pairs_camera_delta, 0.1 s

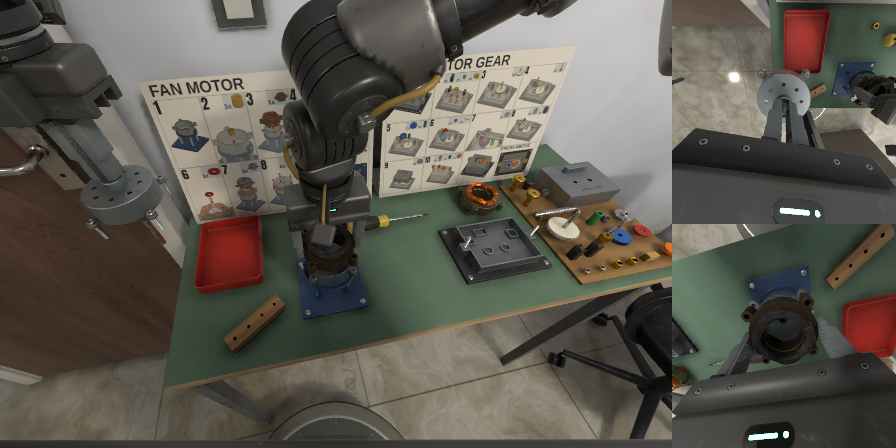R -13 33 464, 0 65 76, -98 16 -14, 84. L -269 -66 326, 0 64 77, 100 1 -2, 7. Base. Head 0 50. Camera 509, 0 -64 -77

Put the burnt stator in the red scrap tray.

R: position x=-5 y=-29 z=-8 rotation rx=+0.3 ry=-6.6 rz=-7.9 grip=-10 | L: position x=+1 y=+0 z=-2 rotation rx=+0.1 ry=+0.0 rz=+0.0 grip=-7 | base forward=+0 left=+0 turn_left=+0.0
